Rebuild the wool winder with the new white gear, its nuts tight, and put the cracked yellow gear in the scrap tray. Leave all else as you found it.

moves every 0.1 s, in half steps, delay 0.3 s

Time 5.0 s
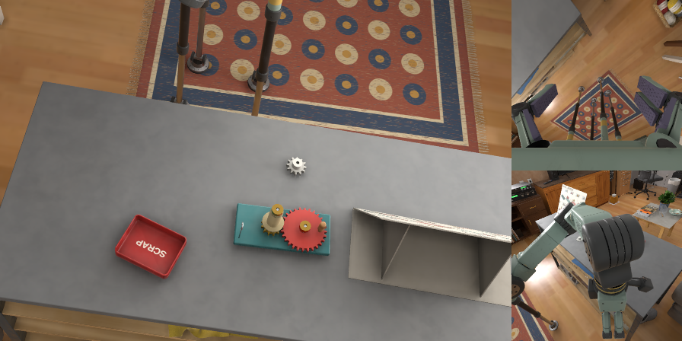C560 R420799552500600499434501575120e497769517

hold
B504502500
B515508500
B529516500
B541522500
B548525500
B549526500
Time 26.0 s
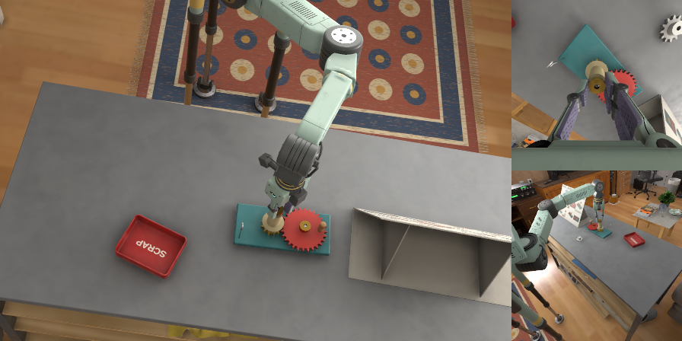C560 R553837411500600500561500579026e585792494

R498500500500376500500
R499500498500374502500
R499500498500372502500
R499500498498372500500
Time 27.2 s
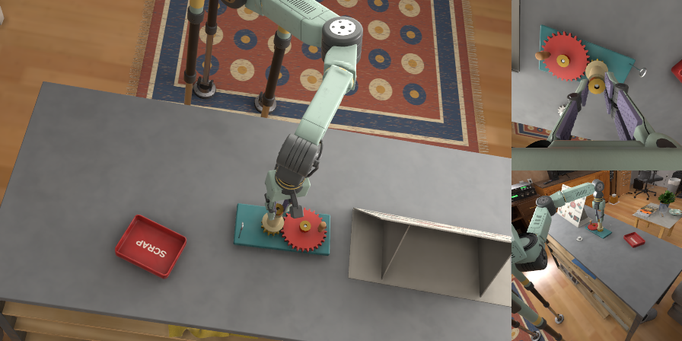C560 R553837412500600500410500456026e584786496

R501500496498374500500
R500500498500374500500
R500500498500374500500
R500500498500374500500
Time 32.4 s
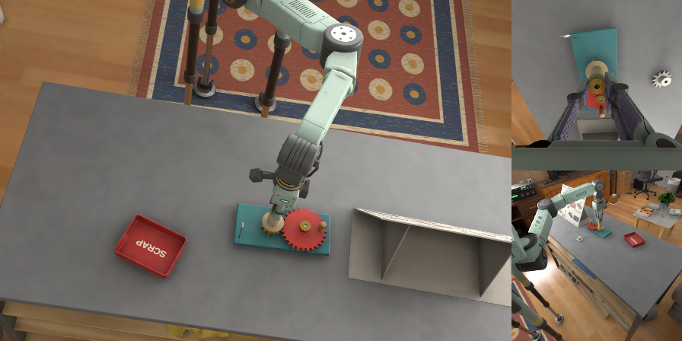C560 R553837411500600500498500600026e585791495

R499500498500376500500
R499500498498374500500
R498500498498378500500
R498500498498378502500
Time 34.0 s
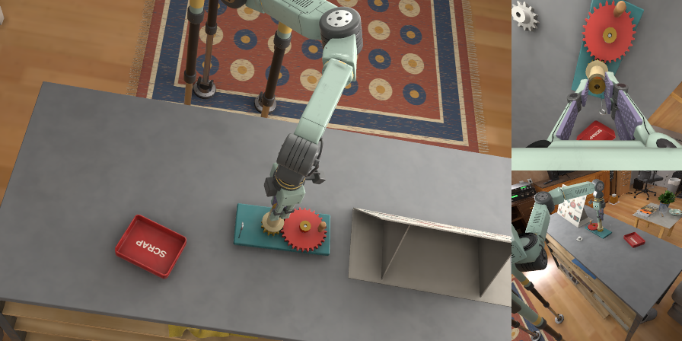C560 R553837412500600500544500410025e582780497

hold
hold
R500500498498502500510
R500500498498502500509
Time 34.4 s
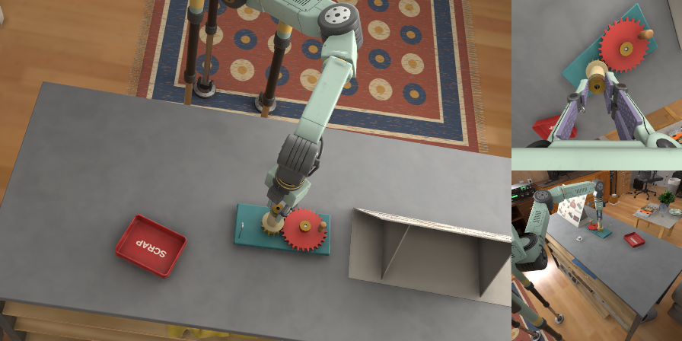C560 R553837411500600500572501430025e582778497

R500500500500500500500
R500500500
R500500500500508500500
R500500500500550500500
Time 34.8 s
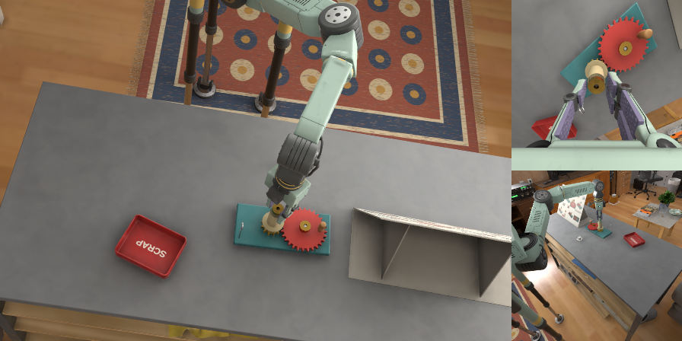C560 R553837411500600500572500430035e582778497

R500500500500596498500
R500500500500622498500
R500502500500624500500
R500500500500626500500
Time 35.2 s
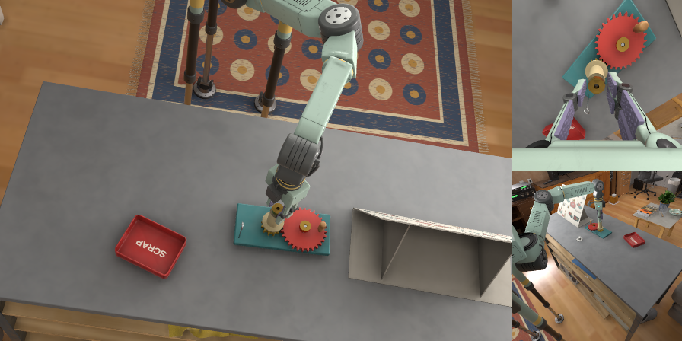C560 R553837411500600500544500410035e582779497

R502500500500624500500
R500500500500624500500
R500500500500622500500
R500502500500626498500
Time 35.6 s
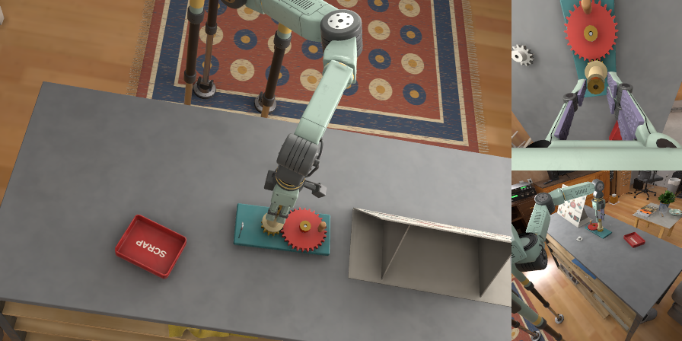C560 R553837411500600500457500410035e583783496

R500500500500622498500
R500500500500622500500
R500500500500624500500
R500500500500626500500
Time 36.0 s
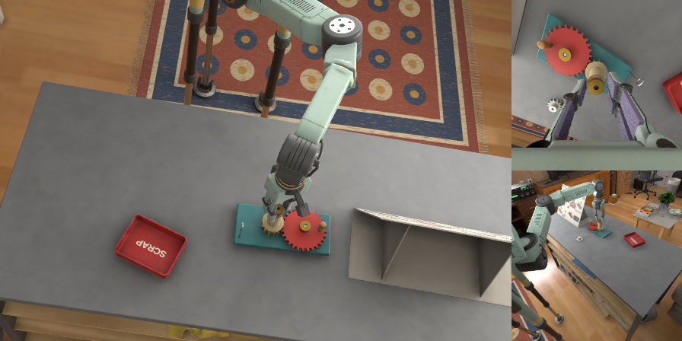C560 R553837411500600500403500477035e584786495

R500500500500626500500
R500500500500624500500
R500502500500622500500
R500500500500626500500
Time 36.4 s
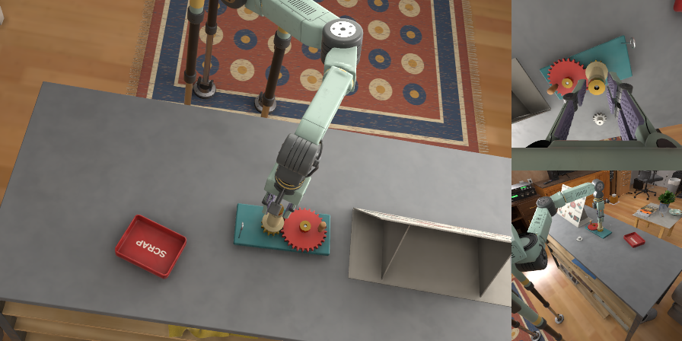C560 R553837411500600500422500563035e585789495

R500500500500622500500
R500500500500624498500
R500500500500624498500
R500500500500622500500
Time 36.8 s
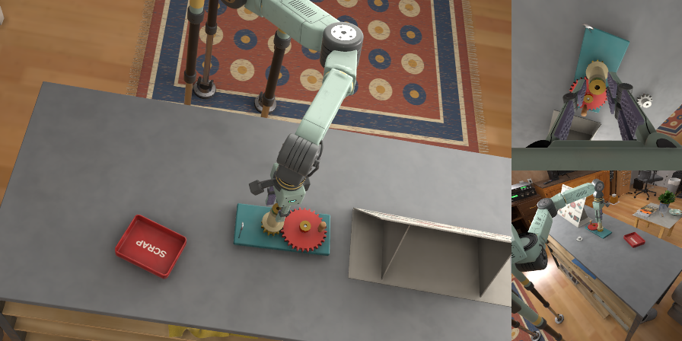C560 R553837411500600500499500600035e585791495

R500500500500616500482
R500500500500574500500
R498500500500530500500
hold
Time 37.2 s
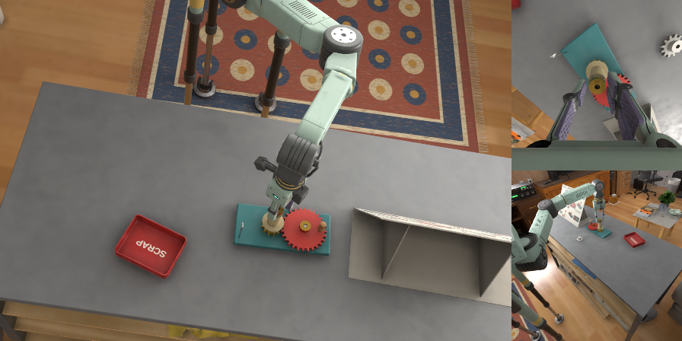C560 R553837411500600500576500565033e585793494

R498500500500500500500
hold
hold
hold
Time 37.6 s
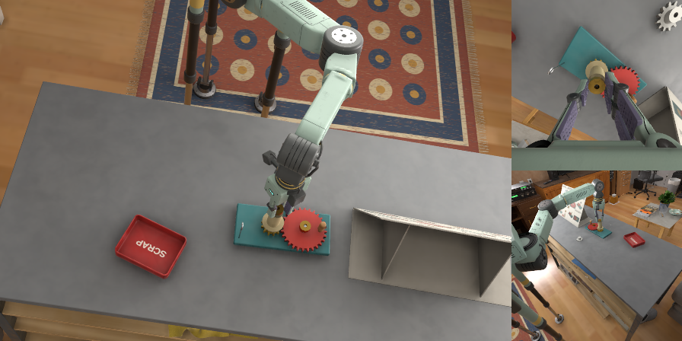C560 R553837411500600500584500554026e585793494

R500500500500492500500
R498500500500450500500
R498500500500406500500
R498500500500382500500
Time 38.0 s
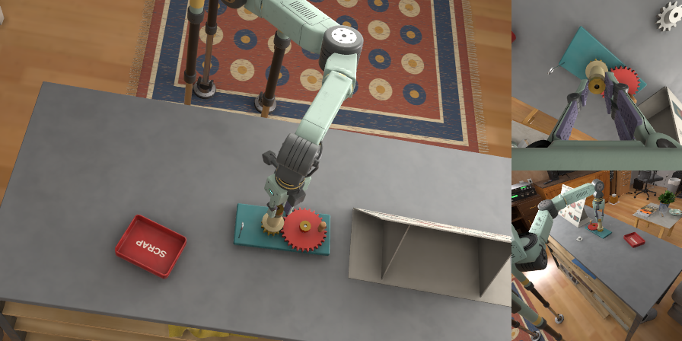C560 R553837411500600500583500556026e585793494

R498500500500374502500
R498500500500376502500
R499498498500376500500
R499498498500374500500
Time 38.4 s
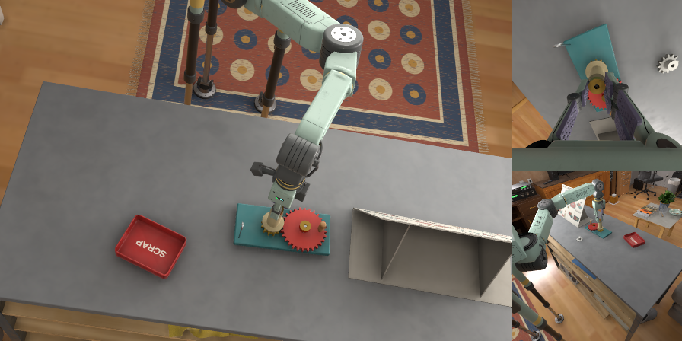C560 R553837411500600500521500598025e585791495

R499498498498374500500e500496502
R499498498498376500500
R498498498498376502500
R498498498498374500500
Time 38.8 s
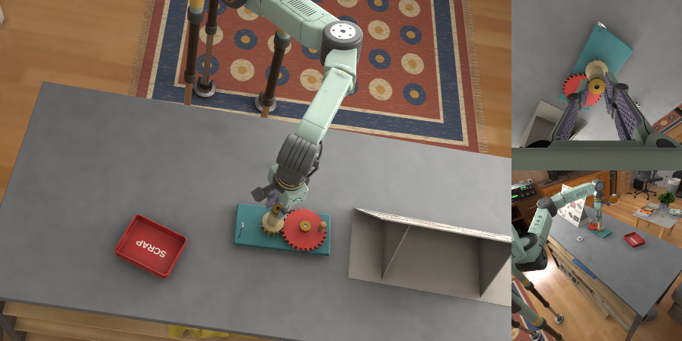C560 R553837412500600500437500577025e584789495

R498498498498374500500
R498498498498376500500
R498498498498376500500
R498496498498376500500
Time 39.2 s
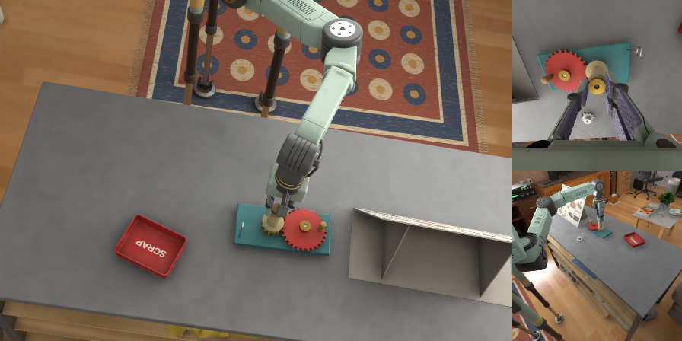C560 R553837412500600501400500498025e584787495

R498496498498374500500
R499496498498374500500
R500496498498376500500
R500496498500376500500
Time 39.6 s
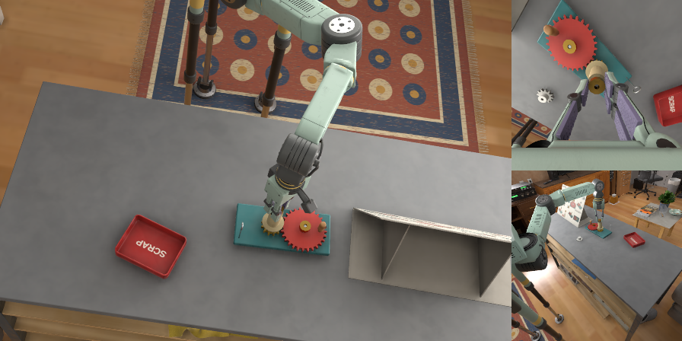C560 R553837412500600500439500421025e584784496

R500496498500374500500
R500496498498376500500
R500496498498384500500
R500496498500426500500
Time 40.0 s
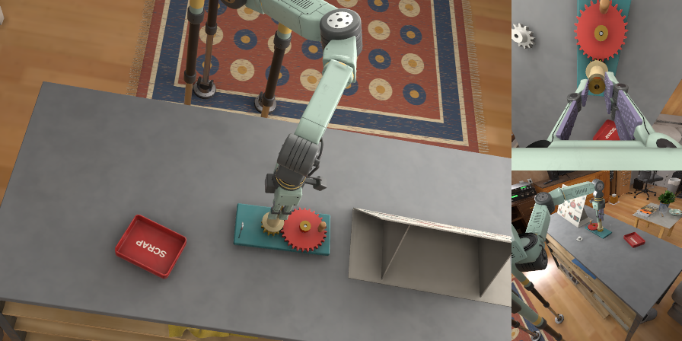C560 R553837412500600500524500403025e582781497

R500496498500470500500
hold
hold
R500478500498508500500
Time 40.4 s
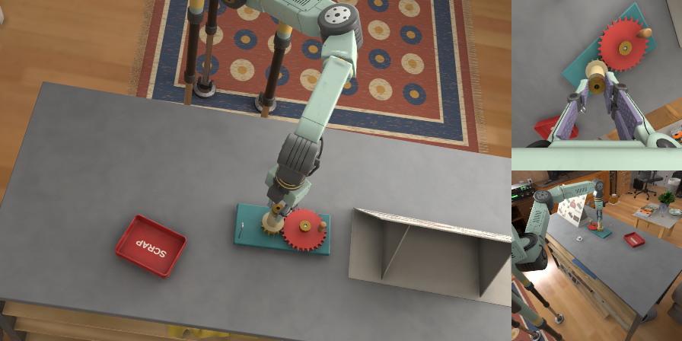C560 R553836411500600500572501430025e581778497

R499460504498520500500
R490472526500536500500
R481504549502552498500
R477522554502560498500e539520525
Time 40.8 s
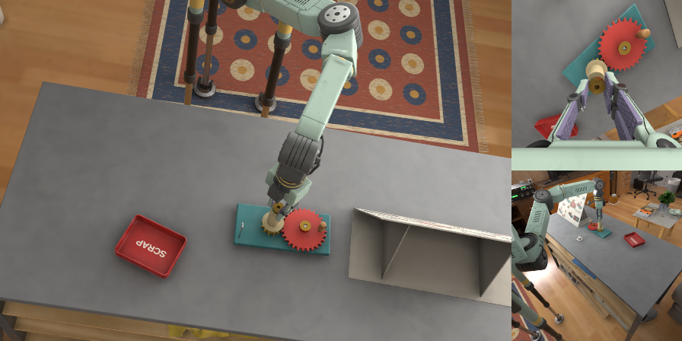C560 R553832412500600499567500426026e581776498

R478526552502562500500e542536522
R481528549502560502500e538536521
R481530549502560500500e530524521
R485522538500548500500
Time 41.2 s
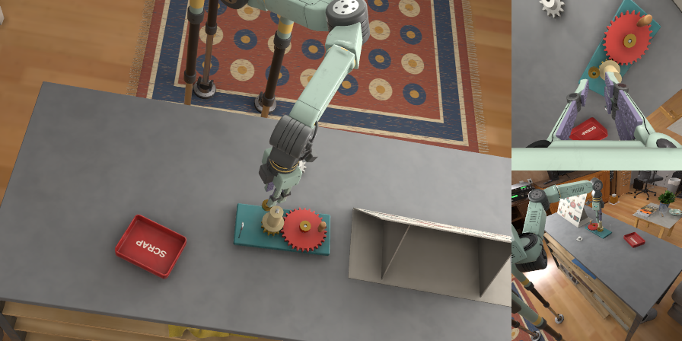C560 R548835422500600500533500406022e588779503

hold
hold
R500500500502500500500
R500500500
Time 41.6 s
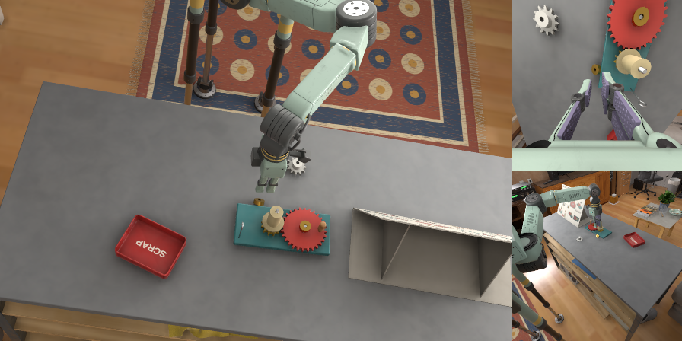C560 R545839429500600499501499400017e593782506

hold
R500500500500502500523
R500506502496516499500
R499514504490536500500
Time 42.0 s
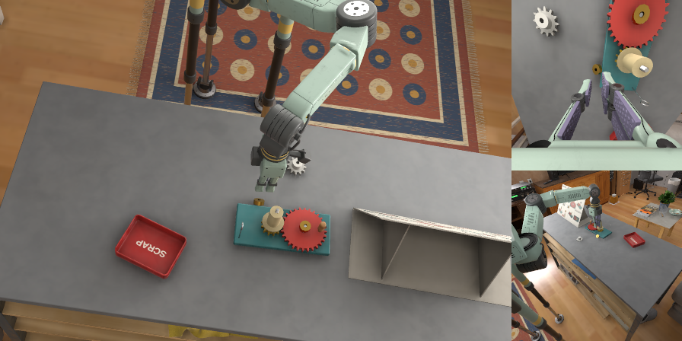C560 R546839429500600500501500400017e593782506

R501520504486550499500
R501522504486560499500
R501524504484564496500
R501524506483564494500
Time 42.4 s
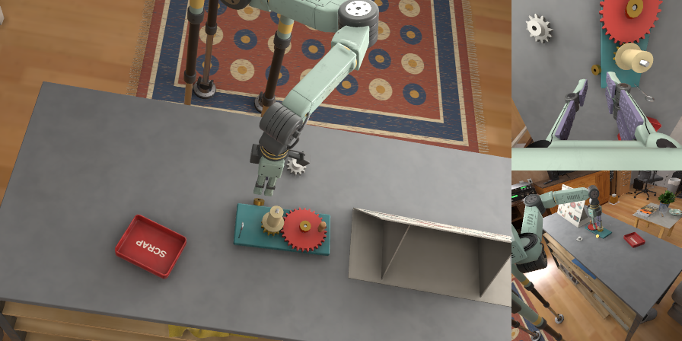C560 R545841430500600494479494402039e596784509

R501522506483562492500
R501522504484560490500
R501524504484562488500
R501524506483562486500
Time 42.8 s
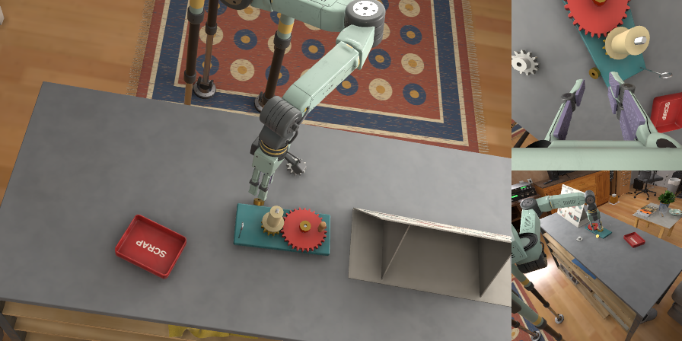C560 R546846431499599483438486423040e601789514

R501524506483562484500
R501522504483560484500
R501522504484558482500
R501522506484558480500
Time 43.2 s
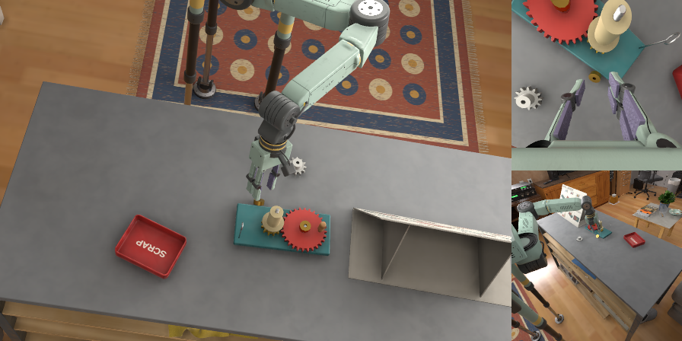C560 R546851432498596472409487460040e605793519

R501520506486548482500
R500512502489534487500
R500508502495518495500
R500502502498506498500
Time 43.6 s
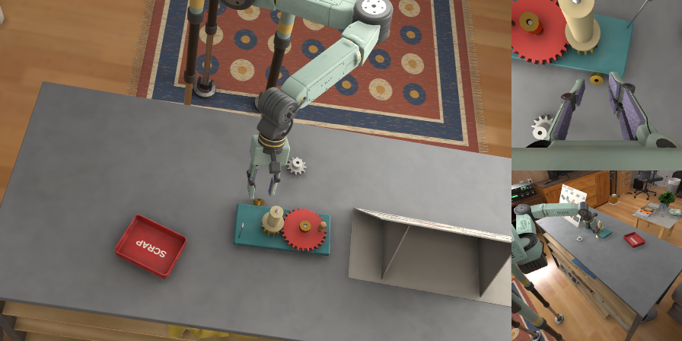C560 R546856433497592462400497500040e608795524

R500500500
hold
R500502498
R499514494
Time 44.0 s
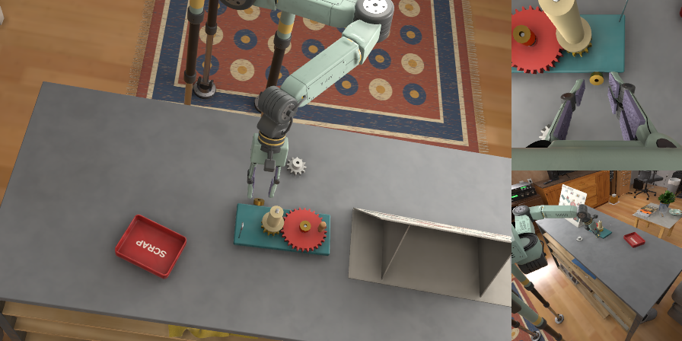C560 R546857433497591459400501508040e609796525

R499528487
R499530487
R500526490
R501514494500500502500
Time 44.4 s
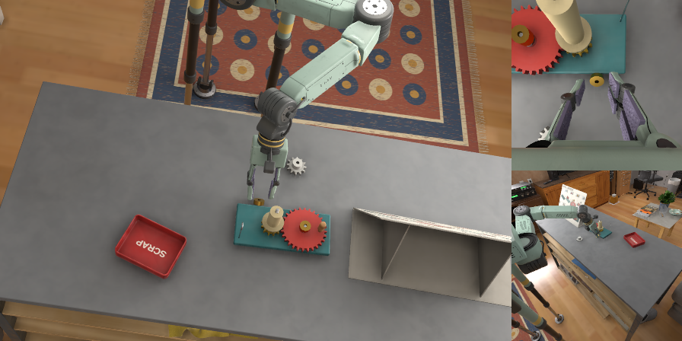C560 R546859432497591459400500508040e608797523

hold
hold
R499504498500500498477
hold
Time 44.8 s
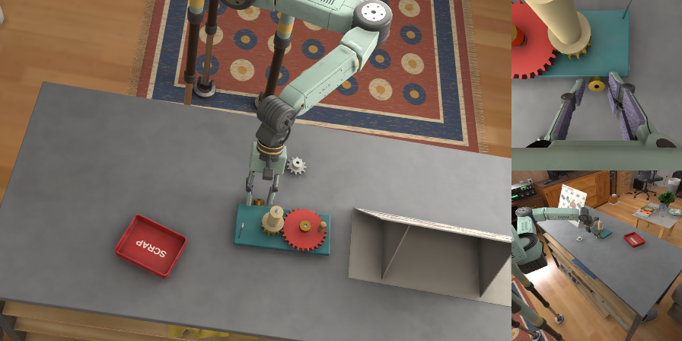C560 R546863431496591459400499508040e608799523

hold
R502504498
hold
hold
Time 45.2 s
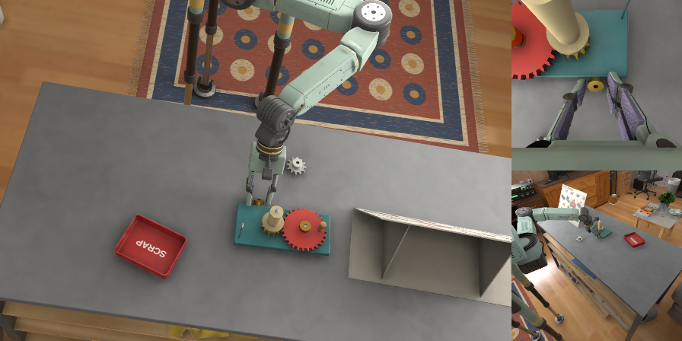C560 R545862431496591459400500509029e608799522

hold
hold
hold
hold
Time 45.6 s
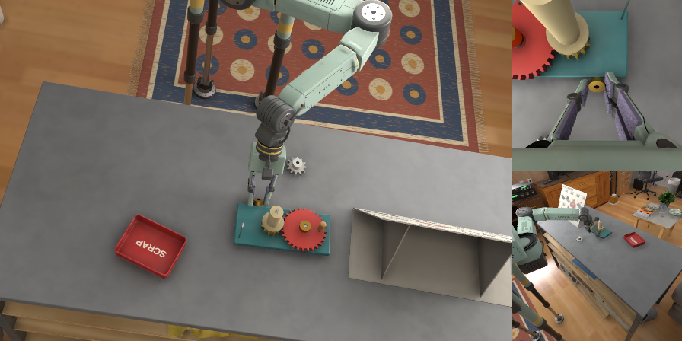C560 R545862431496591459400500509026e608799522

R500496502504512493500
R497488505508526483500
R491488510514538476500
R489494514516546473500
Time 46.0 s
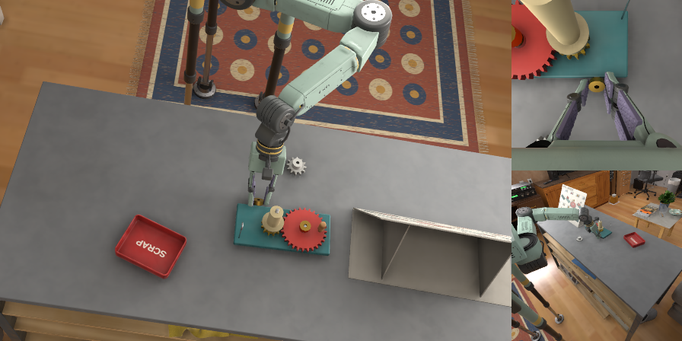C560 R546862431497592460401502512026e608799522

R489500514519554472500
R489500514519554472500
R487500513520554474500
R487500513520554476500
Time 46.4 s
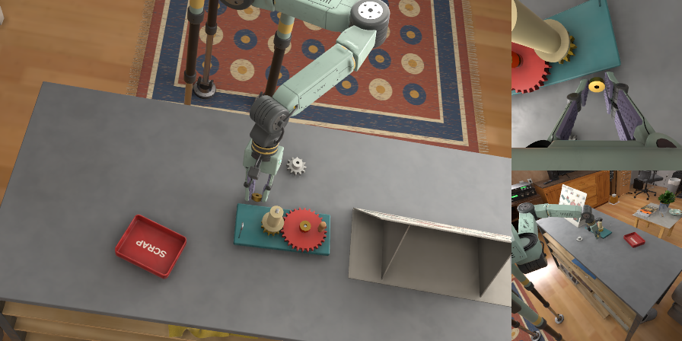C560 R543861433503595470411516544026e604792517

R489500514521556478500
R489500514523554481500e476494470
R489500514525554481500e475498467
R487502513527554482500
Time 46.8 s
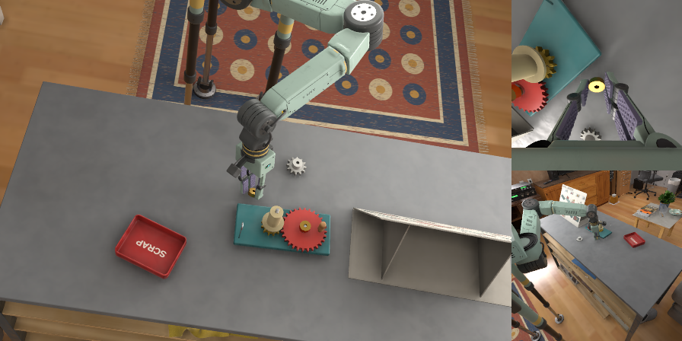C560 R541861436511598482439521576026e598788510

R489500514526556483500
R489502514525554487500
R491508510521540490500
R494516507513524495500
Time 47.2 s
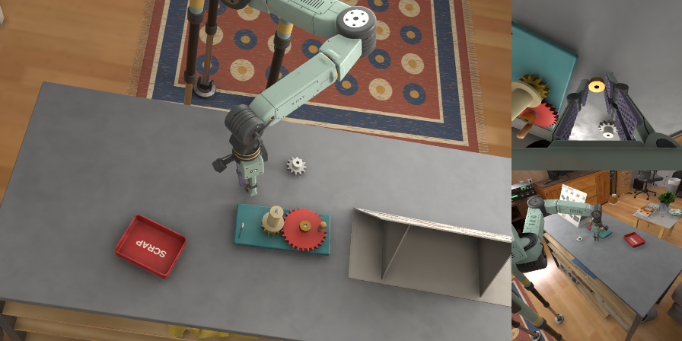C560 R538861439518598494477510597026e593787503

R498512502507512497500
hold
R500502500
hold
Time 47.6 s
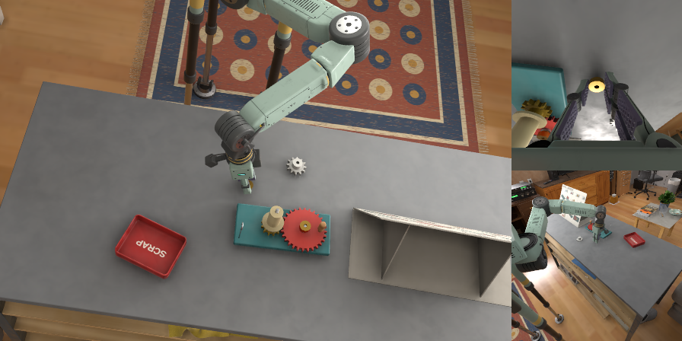C560 R537863441522597501498500600026e589788500

R500502500500500500513
hold
hold
hold
hold
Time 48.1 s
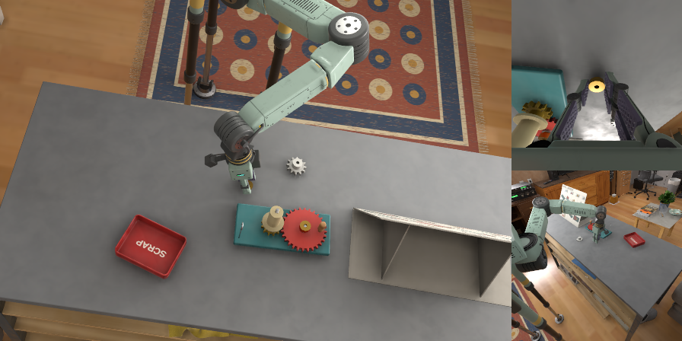C560 R537863440523597501498500600029e589788500

hold
R502466498498496502507
R503434495496490501500
R507426487489476502500
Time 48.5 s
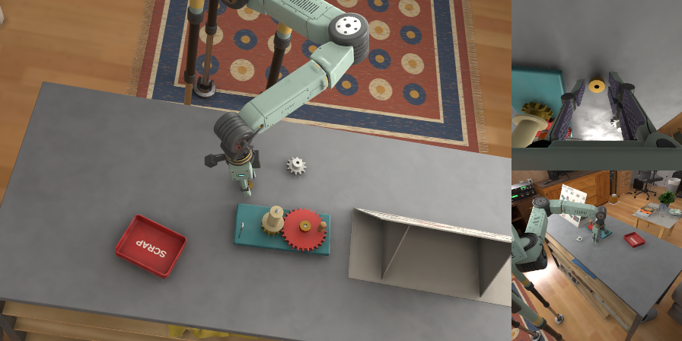C560 R537863440523597501498500600039e589788500

R511440478485462505500
R520452468477446509500
R524458460473434512500e512490519
R524466458470430514500e520518513
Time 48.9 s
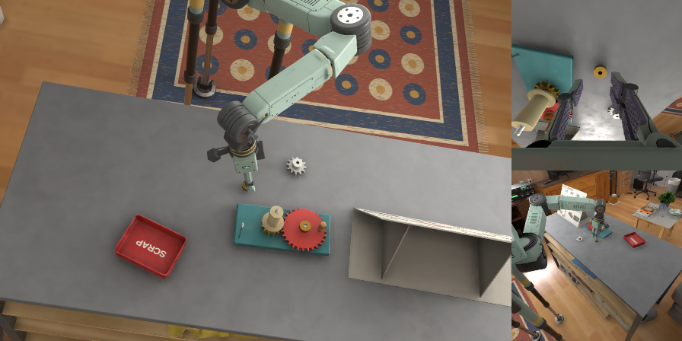C560 R538850438521598497482507598046e590782503

R524472458470426516500e520524511
R524476458473426518500
R524474458473428518500
R524474456475428521500
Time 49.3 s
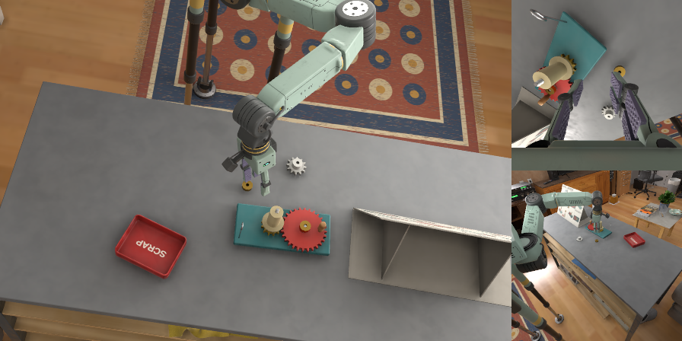C560 R543843430515598486437520575046e593783506

R524474458474428523500
R524474458475430527500
R524474460477432528500
R520480466482444525500
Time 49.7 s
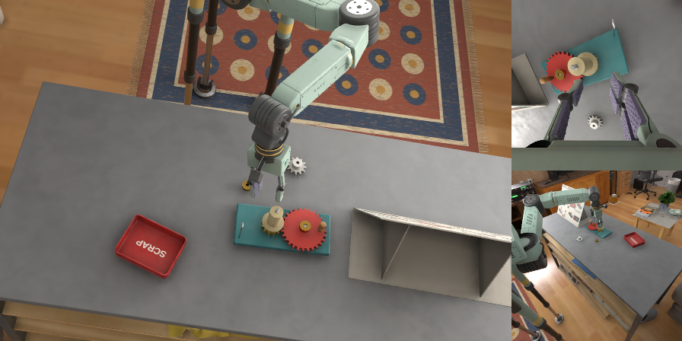C560 R548837421511596476406518528046e595783509

R514486475486460517500
R507492487491478510500
R503496497
hold
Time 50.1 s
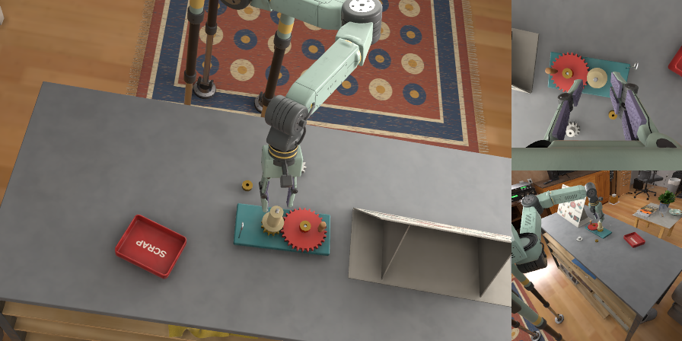C560 R552833413506594466401502487046e597783510

hold
R500520500
R500538502
R500552502
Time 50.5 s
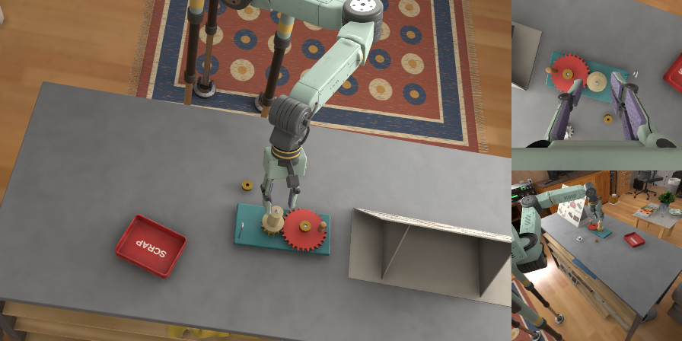C560 R553832413506593465401500483046e597784511

R498550500
R498542500
R500528502
R500514500
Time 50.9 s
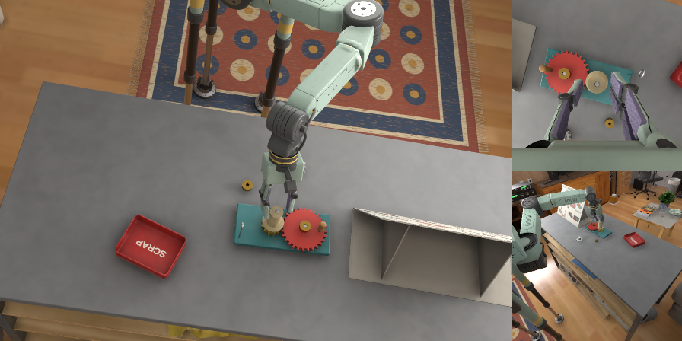C560 R553842413506593465401500483046e598788510

R500504500
hold
R500500500500500498476
hold
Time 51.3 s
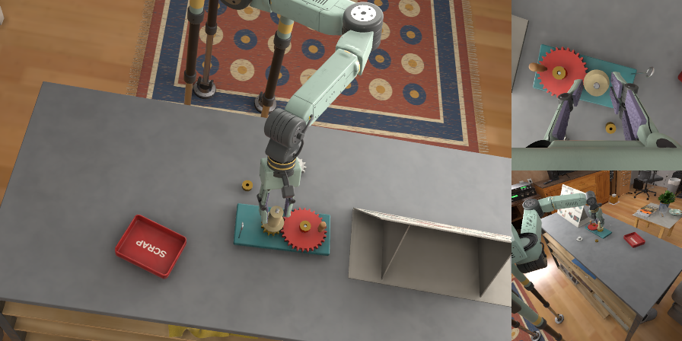C560 R552846413506593465401500483046e599789510

R500500500500500500500
hold
hold
hold
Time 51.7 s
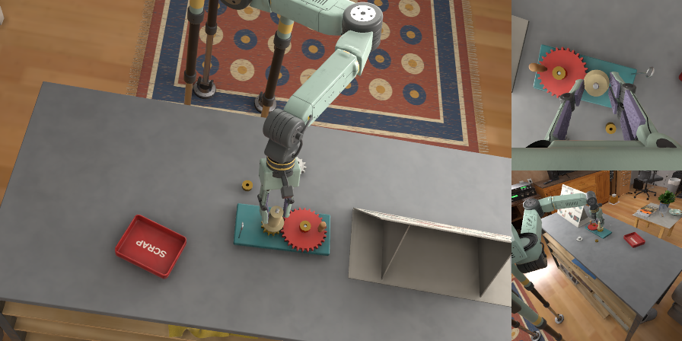C560 R552845413506593465401500483034e598789510

hold
hold
hold
R500500500500500500490
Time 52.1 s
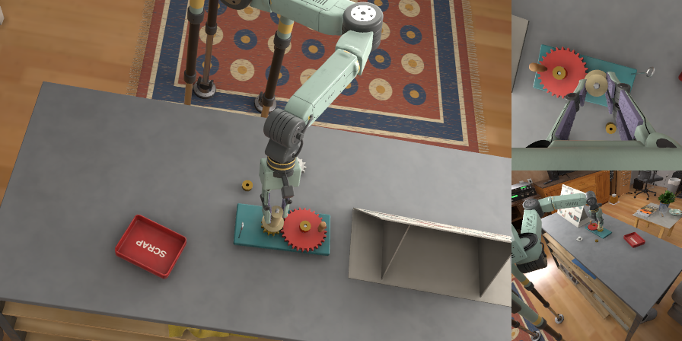C560 R553845413506593465401500483030e599789510

hold
hold
hold
hold
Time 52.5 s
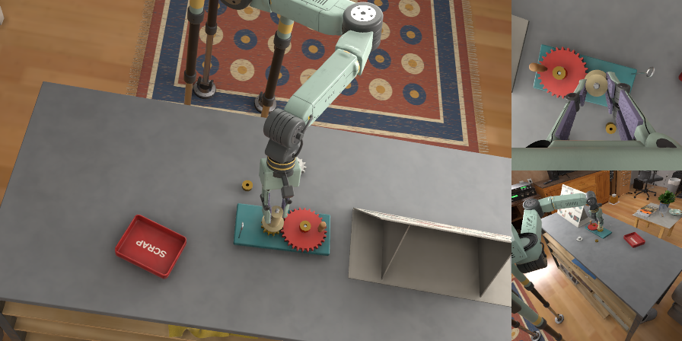C560 R553845413506593465401500483030e599789510

R500474500
R500448500
R500430500
R500430500
R498428500
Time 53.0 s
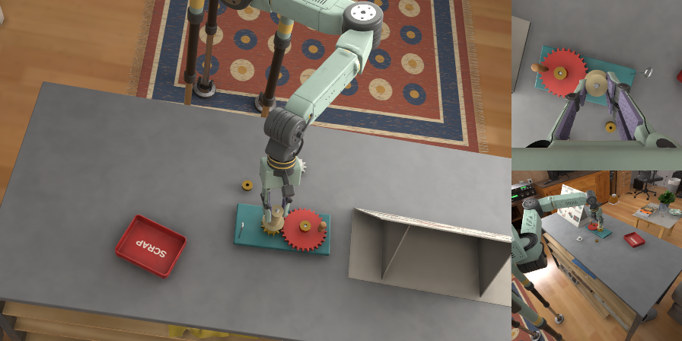C560 R553840413506593465401500483030e598787510

R501434506
R506458538500496500500
R512490573500494500500
R517520594500492500500
